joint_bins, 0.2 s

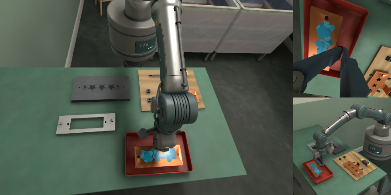R joints 21 63 50 0 67 -86, 725 -263 55, -1 0 -100, -91 41 1, 2. Torso joints 145. Base. Camera 818 -427 604, -41 33 -85, 47 88 11

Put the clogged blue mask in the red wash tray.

128 132 129 128 122 127 0 128 128 128 128
